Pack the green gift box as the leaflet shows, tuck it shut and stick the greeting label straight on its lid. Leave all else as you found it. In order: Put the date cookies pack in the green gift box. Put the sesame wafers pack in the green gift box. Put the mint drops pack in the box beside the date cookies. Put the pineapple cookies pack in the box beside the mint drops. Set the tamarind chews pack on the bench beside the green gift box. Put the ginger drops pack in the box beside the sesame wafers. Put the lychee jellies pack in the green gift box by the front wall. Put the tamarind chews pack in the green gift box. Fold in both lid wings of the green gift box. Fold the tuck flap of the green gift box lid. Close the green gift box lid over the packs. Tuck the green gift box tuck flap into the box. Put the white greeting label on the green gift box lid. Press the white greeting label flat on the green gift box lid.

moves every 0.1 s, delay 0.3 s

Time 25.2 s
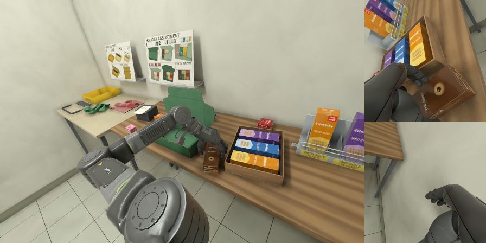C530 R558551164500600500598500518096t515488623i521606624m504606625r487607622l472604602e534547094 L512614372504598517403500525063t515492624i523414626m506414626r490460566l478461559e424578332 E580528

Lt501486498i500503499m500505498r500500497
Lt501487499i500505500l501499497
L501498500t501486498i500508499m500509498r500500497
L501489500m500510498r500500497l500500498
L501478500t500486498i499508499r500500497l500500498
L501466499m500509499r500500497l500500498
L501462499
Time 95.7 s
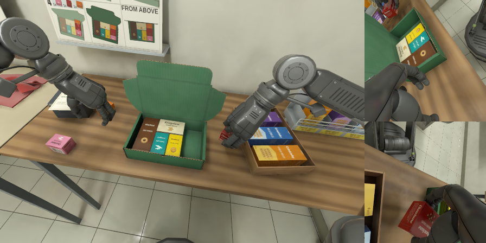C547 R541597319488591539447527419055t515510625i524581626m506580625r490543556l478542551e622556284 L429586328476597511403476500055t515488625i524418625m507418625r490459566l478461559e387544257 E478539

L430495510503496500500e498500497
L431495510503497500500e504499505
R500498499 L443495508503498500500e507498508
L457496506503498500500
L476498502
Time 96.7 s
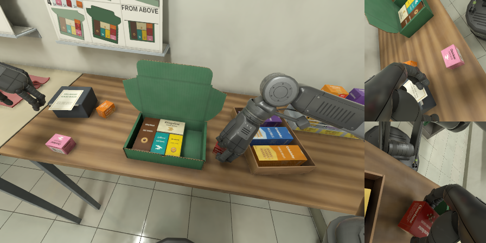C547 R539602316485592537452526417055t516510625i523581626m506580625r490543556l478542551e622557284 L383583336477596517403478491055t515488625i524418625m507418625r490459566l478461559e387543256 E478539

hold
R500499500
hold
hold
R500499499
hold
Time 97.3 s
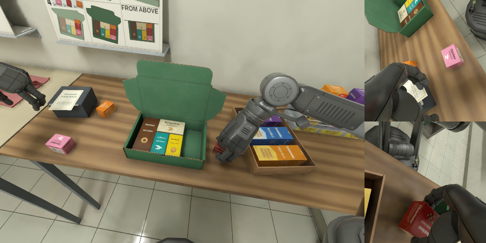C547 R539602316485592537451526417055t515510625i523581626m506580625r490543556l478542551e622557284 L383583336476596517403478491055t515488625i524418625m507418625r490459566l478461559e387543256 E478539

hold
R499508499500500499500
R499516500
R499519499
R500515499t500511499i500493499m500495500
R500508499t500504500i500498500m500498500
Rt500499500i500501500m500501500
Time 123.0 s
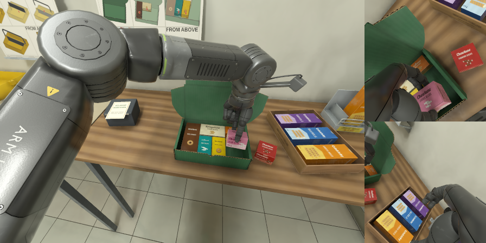C543 R610546311498600508476492597071t515504625i524590626m507590626r490541566l478539559e631550228 L540591329489589456480455413040t515480624i523425625m506426625r490457556l478458551e466523303 E511534

hold
hold
L497507499e499509505
L496516498e497517508
L496523497e497523510
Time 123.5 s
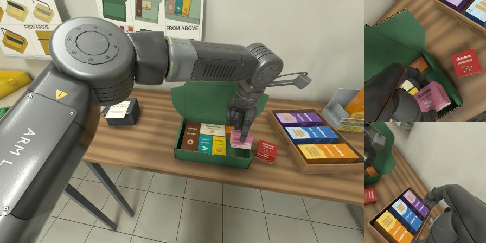C543 R610545311498600508476492597071t515504625i524590626m507590626r490541566l478539559e631550228 L541591329490589456482455412040t515480624i523425625m506426625r490457556l478458551e466523303 E511534

L497526498e497525509
L498525499501500500500e498525508
L498524498e498525507
L497518496
L495511495t501490498i500505499m500505498
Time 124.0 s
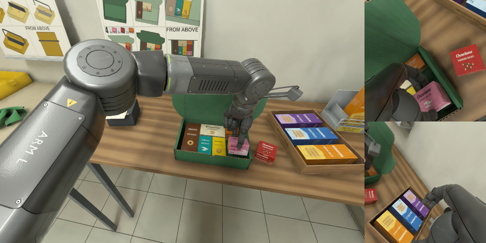C543 R610546311498600508476492597071t515504625i524590626m507590626r490541566l478539559e632550228 L540601329490589456482455413040t515480624i523425625m506426625r490457556l478458551e464534307 E511534

L496505496t500497500i500502500m500502500
Lt500501500i500499500m500499500
Lt500501500m500499500
Lt500501500i500498500m500498500
Lt500502500i500497500m500497500
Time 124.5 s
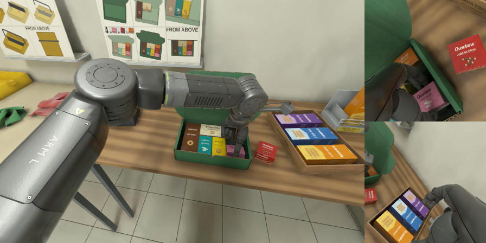C543 R610546311498600508476492597071t515504625i524590626m507590626r490541566l478539559e632550228 L539608328490590457482456412041t515481624i524425625m506425625r490457556l478458551e463538309 E511534

Lt500503500i500496500m500497500
Li500498500
hold
hold
L499498499
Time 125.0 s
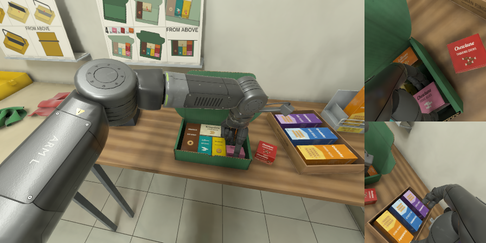C543 R610546311498600508476492597071t515504625i524590626m507590626r490541566l478539559e632550228 L539608328490590457482456412049t514485624i524421625m506421625r490457556l478458551e463538309 E511534

L499494499
L499491499
L498492499
L498496499r500501502l500501501
Lr500502506l501502505
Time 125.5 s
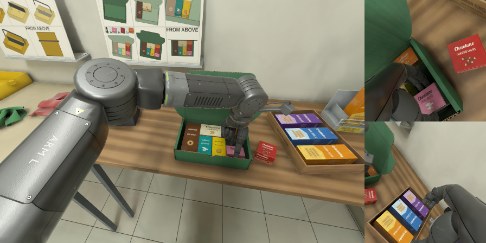C543 R610546311498600508476492597071t515504625i524590626m507590626r490541566l478539559e632550228 L539607328490590457482456412050t514486624i524421625m506421625r490457556l478458551e463537309 E511534

Lr500501505l500501504
Lr500501503l500500504
L499495499r500500502l500501504
L500487499r500500502l501501504
L500477499r500500502l501501503
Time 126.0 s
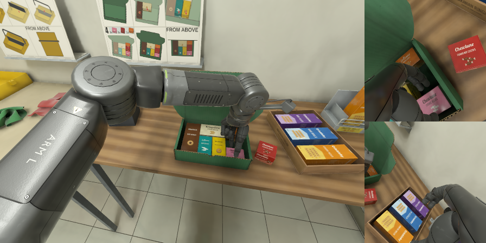C543 R610546311498600508476492597071t515504625i524590626m507590626r490541566l478539559e632550228 L539606328490590457482456412050t514486624i524421625m506421625r490459561l478460555e462537309 E511534

L500468499r500500502
L509466498506504498500t501505500i500495500m500494500r500500502
L527470496516512495500t501507500i500493500m500493500r500500502e512495495
L545482494523518493500t500505500i500496500m500496500e522510496
L555497495525520490500t500507500i500493500m500493500r500501501e526529499
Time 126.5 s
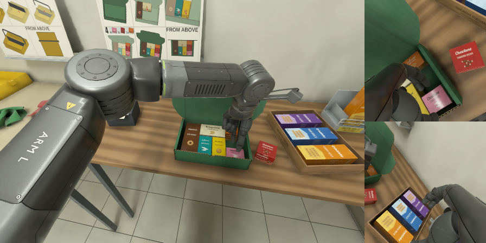C543 R610546311498600508476492597071t515504625i524590626m507590626r490541566l478539559e632550228 L541595328490591459481458411052t515486624i524420625m506420625r490459564l479461559e463532307 E511534

L553509498522518490500t500507500i500494500m500493500e525533498
L544515501517514490500e521534498
L528512501511508493500i500498500m500498500e515526498
L512507500505504496500i500499500
hold
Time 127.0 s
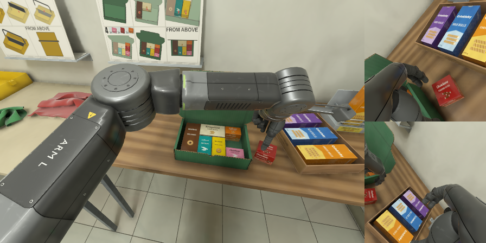C543 R610546311498600508476492597071t515504625i524590626m507590626r490541566l478539559e631550228 L564594328497600495452495413073t515497624i524410625m507409625r490460566l479461559e473542306 E511534

hold
L499500499500500500500
hold
hold
L498513500
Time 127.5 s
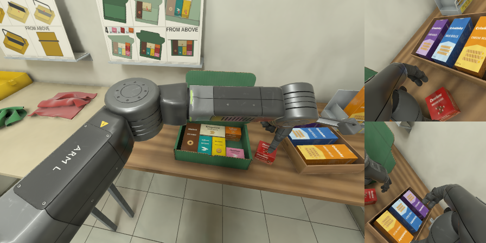C543 R610546311498600508476492597071t515504625i524590626m507590626r490541566l478539559e632550228 L568596329500600500448500414074t515498624i524409625m507409625r490460566l479461559e474546306 E511534

L498526501500499500500e502521501
L498532501e502529500
L499527500e502525499
L499516499
hold
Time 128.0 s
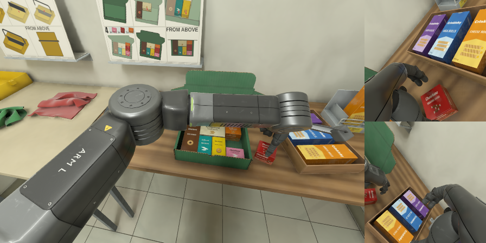C543 R610546311498600508476492597071t515504625i524590626m507590626r490541566l478539559e631550228 L568605329500600499449499414074t515498624i524409625m507409625r490460566l479461559e475552306 E511534

hold
Lt500497500i500502500m500503500
Lt500492500i500508500m500508500
Lt500488500i500512500m500512500
Lt500488500i500511500m500511500
Lt500496500i500501500m500502500
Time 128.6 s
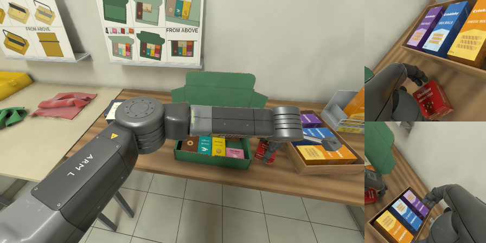C543 R610546311498600508476492597071t515504625i524590626m507590626r490541566l478539559e632550228 L568609329500600500449500414072t515497624i524410625m506410625r490460566l479461559e475556306 E511534

Lt500492500i500502500m500502499r500499498l500499498
Lt501486498i499504499m500505498r500500497l501500497
Li499506499r500500497l501500497
L499497499t501486498i499508499m500509498r500500497l501500498
L499489499t500486499i500509500r500500497l500500498
L499478499r500500497l500500498
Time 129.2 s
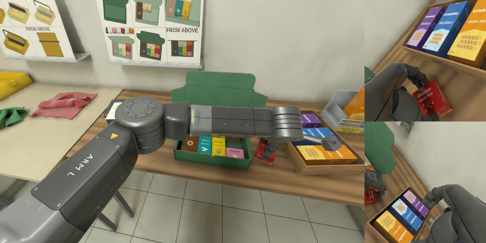C543 R610546311498600508476492597071t515504625i524590626m507590626r490541566l478539559e632550228 L568609329500600500449500414054t515487624i524418625m507418625r490460564l479461557e475556306 E511534

L499466500m499508499r500500497l500500498
L499462499
L498471499t501484498i499507499r500499497l500499498
hold
hold
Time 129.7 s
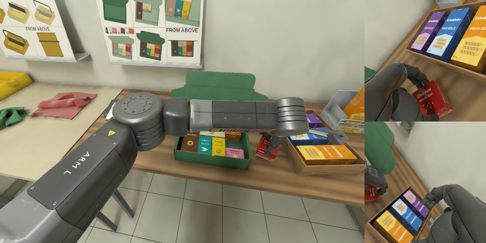C543 R610546311498600508476492597071t515504625i524590626m507590626r490541566l478539559e632550228 L568601329500600500449500414053t515488625i524420626m506420625r490460559l479461554e475551306 E511534

Lr499499499l500499499
hold
L497492499501499500500
L493479499501496500500r500498499l500499499
L482471502501492499500e492480502
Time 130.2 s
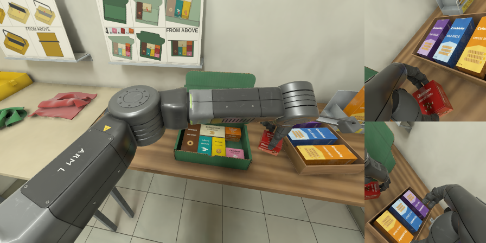C543 R610546311498600508476492597071t515504625i524590626m507590626r490541566l478539559e631550228 L567596329500600500449500414053t515487624i523420625m506420625r490458557l478459552e474550306 E511534

L468474506501487500500
L456485512501484500500
L452499517500483500500
L457510518499485500500
L467517515499487501500
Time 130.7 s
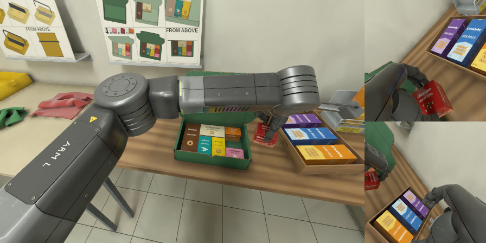C543 R610546311498600508476492597071t515504625i524590626m507590626r490541566l478539559e631550228 L557586332500600502463502407053t515487624i523420625m506420625r490457556l478458551e467543309 E511534

L480514509500492501500
L491507504500496501500
hold
hold
hold
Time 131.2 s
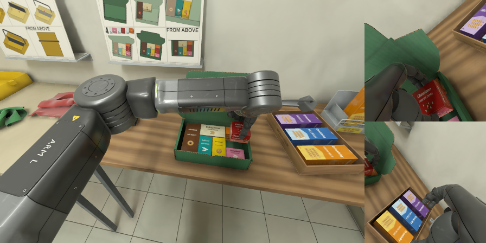C543 R610546311498600508476492597071t515504625i524590626m507590626r490541566l478539559e632550228 L543592338500600501481501402053t515487624i523420625m506420625r490457556l478458551e458546311 E511534

L497505499
L496512499500500499500e498504501
L496518499
L498518500
L499519499
L499518499
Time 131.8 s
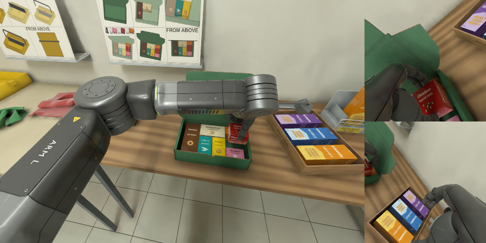C543 R610546311498600508476492597071t515504625i524590626m507590626r490541566l478539559e632550228 L543595338500600501481500402053t515487624i523420625m506420625r490457556l478458551e458548312 E511534

L497515499
L496511500t501488499i500505500m500506499
L496505500t500496500i500502500m500502500
Lt500501500i500499500m500499500
Lt500501500i500499500m500499500
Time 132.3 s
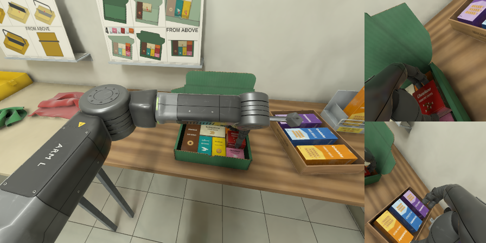C543 R610546311498600508476492597071t515504625i524590626m507590626r490541566l478539559e632550228 L542604338500600501481500402053t515487624i523420625m506420625r490457556l478458551e457553312 E511534

Lt500502500i500498500m500498500
Lt500502500i500498500m500497500
Lt500504500i500496500m500495500
Lt500504500m500495500
Lt500504500i500498500
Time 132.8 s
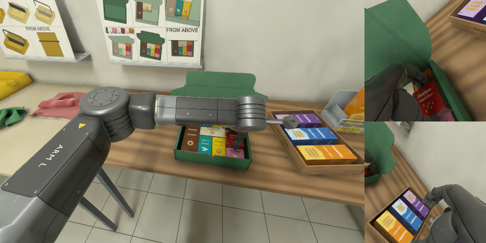C543 R610546311498600508476492597071t515504625i524590626m507590626r490541566l478539559e632550228 L542605338500600500481500402057t515490625i524418626m506418625r490457556l478458551e457553312 E511534

Lm500497500
hold
L499495499
L499491499
L499491499t500499500m500501500r500501502l500501501
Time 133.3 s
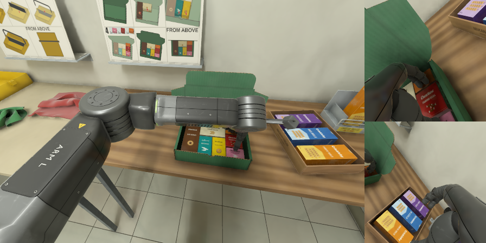C543 R610546311498600508476492597071t515504625i524590626m507590626r490541566l478539559e632550228 L542605338500600501481500402066t515494625i524414626m506413625r490457556l478458551e457553312 E511534

Lm500502500r500500504l501503503
Lt500498500r500501504l500501504
Lr500503504l500501503
Lr500503504l501501506
L499495500r500501504
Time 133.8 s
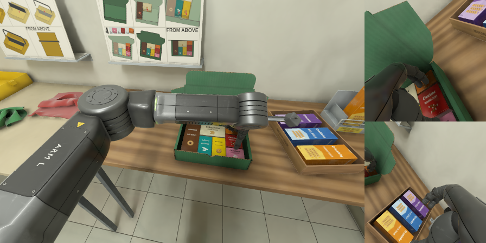C543 R610546311498600508476492597071t515504625i524590626m507590626r490541566l478539559e632550228 L542603338500600501481500402065t515493625i524414626m506413625r490457559l478460553e457552312 E511534

L499488500r500499503
L500478500r500500502
L500469499r500500502e503481498
L487467498
L463473497
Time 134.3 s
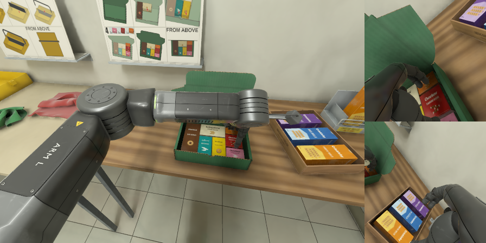C543 R610546311498600508476492597071t515504625i524590626m507590626r490541566l478539559e632550228 L542599338500600501481501402064t515492625i524414626m506414625r490459565l479461559e457550312 E511534

L444481497
L436484499e441493501
L436485501e440492496
L437484505
L438484508
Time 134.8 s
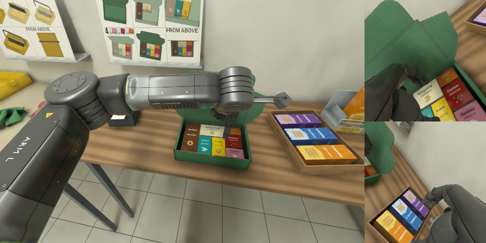C543 R610546311498600508476492597071t515504625i524590626m507590626r490541566l478539559e632550228 L525587338500600501481501402063t515492625i524414626m506414625r490460566l479461559e440544313 E511534

L438485512
L444486513
L455489512
L470492509e476497489
L485496504e488497494
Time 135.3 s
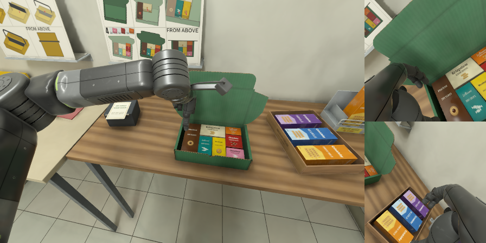C543 R610546311498600508476492597071t515504625i524590626m507590626r490541566l478539559e632551228 L495580342500600501481501402063t515492625i524414626m506414625r490460566l479461559e412543307 E511534

hold
hold
hold
hold
Lt500502500i500497500m500499500r500500501
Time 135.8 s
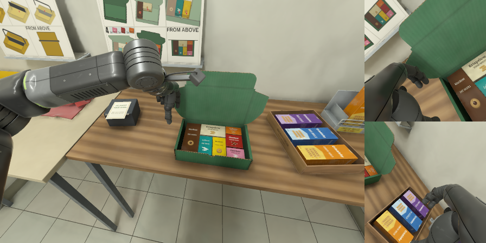C543 R610546311498600508476492597071t515504625i524590626m507590626r490541566l478539559e632550228 L488579345500600501481501402063t515492625i524414626m506414625r490460566l479461559e405542304 E511534

Lt500508501i499491501m500494501r500503512l500501504
Lt500515500i498484500m499487501r498488541l500499526
Lt500516498i498485498m498483500r497461553l497477546
Lt500511498i498491498m498486499r497435540l491442540
Lt500506498i499496499r500452516l492437516
Lr501475501l496460496
Lr500488498l501486494
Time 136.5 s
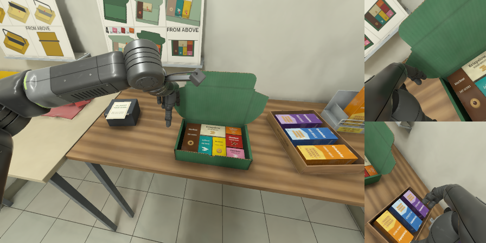C543 R610546311498600508476492597071t515504625i524590626m507590626r490541566l478539559e632550228 L488579345500600501481501402095t515508624i522398625m505399626r488438616l478452599e406542304 E511534

Ll501494497
Rt500498500i500502500m500501500r500499501
Rt500493500i499507500m499505500r500497512l501498505
Rt500488499i498511499m498511500r498508537l501501526
Rt500487499i498510499m498514500r497541553l497524546
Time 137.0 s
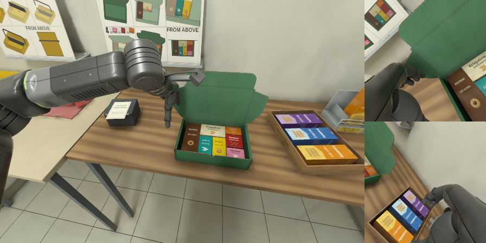C543 R610546311498600508476492597071t515504625i524590626m507590626r490540566l478539559e632550228 L488579345500600501481501402096t515512623i521396625m504394625r487394622l473397603e406542304 E511534

Rt500491499m498511500r496566540l492560538
Rt500495499i499504499r498550518l492562516
Ri499503499r501525501l497537498
Rr501512498l500512495
Rl500506497
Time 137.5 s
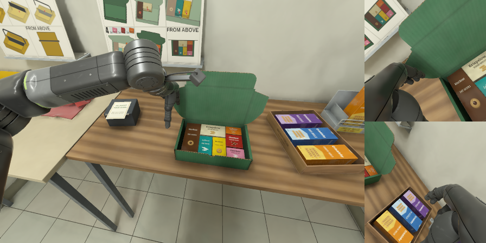C543 R610546311498600508476492597096t515488623i522603625m504605626r487588623l473578610e632550228 L488579345500600501481501402096t515512623i521396625m504394625r487393622l473397603e406542304 E511534

hold
Rl500502499
Rl500501500
hold
hold
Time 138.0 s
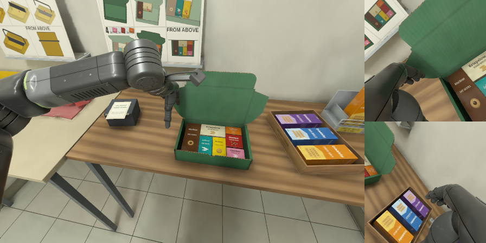C543 R610546311498600508476492597096t515488623i521605624m504606626r487607621l472604602e632550228 L488579345500600501481501402096t515512623i521396625m504394625r487393622l473397603e406542304 E511534

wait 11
R494500504500501501500t500505501i500496501m500495499r500495500l500498501 L497495499499500499500t500496502i500503501m500505500r500505500l500502501
R488502509499503503500t500509502i500493502m500499500r500491500l500495503 L496490499t500490503i500502501m500501501r500507500l500504502
R482504515498504504500t500506501i500494501m500499500r500498500l500498501 L494485499499500497500t500493501m500502500r500501500l499502501
R480505517498505505500t500507500i500494500m500495500r500496500l500496502 L494483499500500497500t500494500i500506500m500506500r500503500l499503502
R478505519498506506500i500496500m500489500r500495500 L493482500499500496500i500511500m500511500r500508500l500505502
R478505518498506506500t500506500i500494500m500488500r500492500l500496502 L494481501499500496500t500495500i500511500m500512500r500511500l500505502
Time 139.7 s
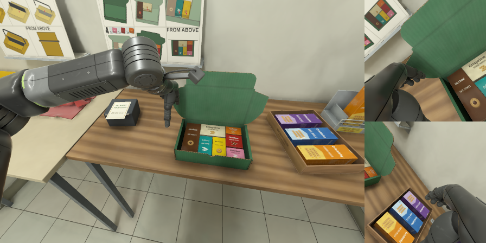C543 R608547314496600507478492597093t515494624i521600625m504604625r487600621l472599605e631551231 L487576345501600500481500402094t515506625i521398625m504396626r487399622l473402605e405541303 E511534

R479506518498506506500t500506500i500494500m500488500r500490500l500493503 L495481503499499495500t500494500i500509500m500512500r500511500l500506502
R479506518498505506500t500509500i500493500m500489500r500488500 L496482504499499495500t500492500i500505500m500511500r500510500l500508502
R479506518499505506500t500511500i500490500m500494500r500489500l501490502 L498483506499500494500t500489500i500508500m500505500r500510500l500508501
R479506518499506506500t500507500i500493500m500494500r500494500l501494501 L499484509499500494500t500488500i500505500m500506500r500505500l500507500
R479507518499506506500t500509500i500490500m500495500r500495500l500491500 L500486510500500494500t500489500i500509500m500505500r500505500l500505500
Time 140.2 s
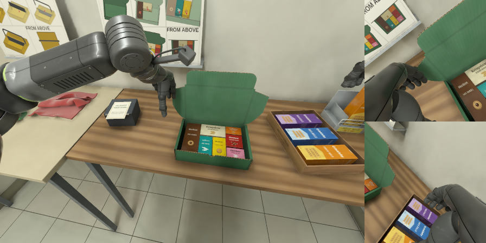C543 R597550323486599504488494599072t515503624i521591625m504589625r487591622l472592608e629551240 L485568345508600498482500402071t515498624i521412626m504411625r487410622l472409608e402540301 E511534

R479507518499506507500t500506500m500493500r500493500l500495499 L501488512500500494500t500490500i500506500m500507500r500507500l500506500
R479507518499505507500t500510500i500490500m500489500r500489500l500491499 L501490513499500493500t500491500i500510500m500511500r500511500l500506500
R479507518499505506500t500502500i500499500m500498500r500494500l500496500e493501514 L502491514499500492500t500498500i500502500m500502500r500507500l500506500
R479506518499505506500t501507499i500496499m500498499r500495500l500495500 L502493514499500492500t501493499i500505499m500503499r500506499l500506500
R479506517500506506500t500501500i501496500m500496500r500497500l500496500 L502495515499500493500t500498500i500504500m500504500l500504500e501502501
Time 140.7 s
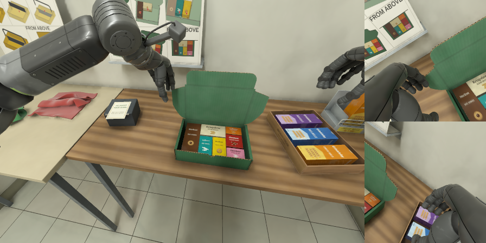C543 R587554332476597503498496600047t515516624i520578625m504578625r487578622l473580609e625553248 L486561350518598497482500402045t515482624i521423626m504421626r487422622l472421609e402540301 E511534

R479506517500506506500t500503500m500495500l500497500 L501498515499500493500t500499500i500503500m500502500r500502500
R479507517500506506500t500502500i500497500m500496500 L501500516499500492500t500494499i500505499m500503499
R479507517500505507500t500505500m500500499 L501503516499501492500t500501500i500501500m500501500
R479507517500505506500t500501500i500499500m500499500 L502504515498501492500t500496500i500503500m500502500
R479507517500505506500t500502500i500499500 L502505514498500492500t500502501i500499501
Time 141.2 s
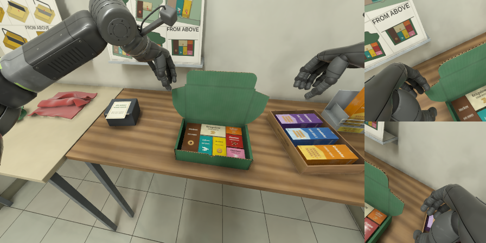C543 R577557341466594505508498600034t515521624i521571625m504571625r487571622l473573609e621554255 L487559358530595494481500402034t515477624i521429626m504428625r488430622l472427609e402542301 E511534

R479507516500505506500t500506499i500496500m500497500 L502506513498500492500i500499500
R482506514500504506500t500499500i500500501m500499500 L501505510499500493500
R487504510501504504500i500501500 L500503507499499494500
R493501505m500501500
R497499501501501501500 L499500500
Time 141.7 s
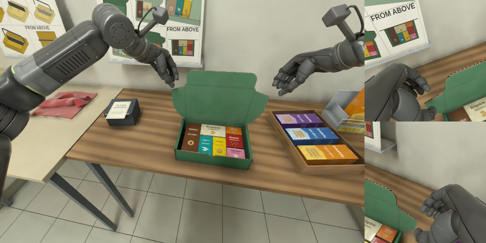C543 R566561350457590507516500599026t515527624i521568625m504569625r487571622l473573609e616557261 L489562365542590491480499402030t515476625i521431626m504430625r488430622l472427609e403547302 E511534

R499499499
hold
L500499499
hold
hold
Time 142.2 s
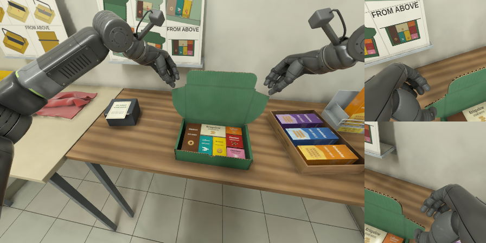C543 R564562352454588509519500598031t515523624i521570625m504570625r487571622l473573609e616557262 L489562367546588491481499402031t515476625i521430625m504430625r488430622l472427609e402548302 E511534

R501498498 L501498498
hold
R501498499
hold
R500499499
hold
R497504499t500504500i500496500m500496500r500495500l500495500 L502504499t500494500i500505500m500505500r500506500l500505500
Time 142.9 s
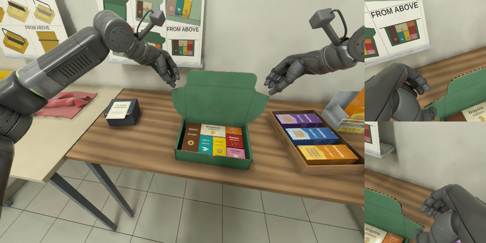C543 R564562352454588509519500598031t515523624i521570625m504570625r487571622l473573609e616557262 L489562366546588491481499402031t515476625i521430625m504430625r488430622l472427609e403548302 E511534

R492512500 L505512498501500499500
R489518501499499500500t500509500i500491500m500491500r500490500l500491500 L509519497t500490500i500510500m500509500r500510500l500510500
R488520502t500508500i500492500r500495500l500495500 L510520497t500495500i500505500m500505500r500506500l500505500
R489519501t500504499i500498499m500499499r500496500l500495500 L510518497t500495500i500506500m500505500r500506500l500505500
R490518500t500499500i500499500m500499500r500498500l500498500 L509517496t500495500i500506500m500505500r500506500l500505500
R492513500t500502500i500496500m500496500r500495500l500495500 L507513497t500495500m500505500r500506500e502503501
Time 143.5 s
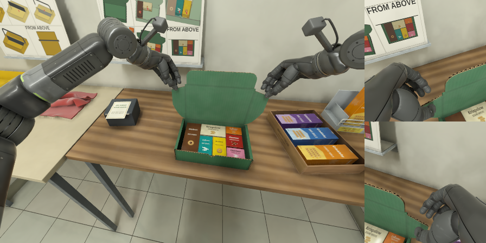C543 R561567353454588508518500598018t515530624i521563625m504563625r487563622l472565609e615560263 L492568366547588491481500402016t515468625i521438626m504437625r487438622l472435609e403551303 E511534

R495507500500501500500t500502501i500497501m500496501r500495500l500495500 L504507498500499500500t500495500i500506500m500505500r500506500l501505500
R498501499500502500500t500503500i500496500m500495500r500495500l500495500 L501501499500498500500t499494500i500506500m500505500r500505499l501505500
R499499499500502500500t500504500i500495500m500495500r500495500l500495500 L500499498500498500500t499499500m500505500r500501499l500505500
R500499499500502500500t500504500i500495500m500495500r500499500l500495500 L500500498500498500500t500496499i500503499m500500499r500502499l500506500
R500499499500502500500t500504500i500495500m500495500 L500500499499498500500t501488496i500505498m500501499l500505500
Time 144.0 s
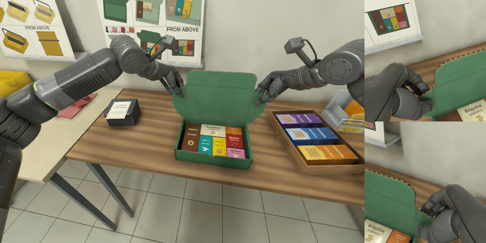C543 R557574353454588508519501598010t515534624i521558625m504558625r487557622l472558609e614563263 L495574365547588492482500402002t515462625i521446626m504444625r487446622l472442609e404553303 E511534

R499500498500502500500t500504500i500496500m500496500 L500500499499498500500t502480492i499508496m500502498
R499500498499502500500t500502500m500499500r500499500 L500500499500498501500t503475490i499509496m500504498r501502499
R499500498498507501500t500508497i499495498m500497498r500498499l501496500e500496501 L500500498499493500500t503476490i499508496r501503499
R498500497497515502500t501515494i499491496m501495497 L500500497497485500500t503477491i500508496
R498500496496522502500t502519492i499489495m501494496r500497499 L500500496495478500500i500508496
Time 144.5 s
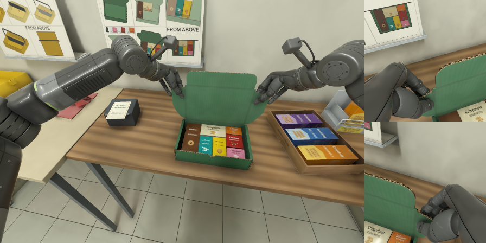C543 R557574353454588510522500597000t515538625i521553626m504553626r487555622l472553609e614563263 L495574365547588492485499401000t515462625i521449626m504447624r487447622l472450609e404552303 E511534

R498499495496525502500m501494497l500499500 L501500495495475500500
R498499495496526502500m500493497r501497499 L501500495495474499500
R497499496496526503500r501496498 L502500495495474499500
R497499496496526503500i499491496 L502500495495474498500e517491507
R496499496496526504500 L503500495495474498500i499506497m500503499r501506497
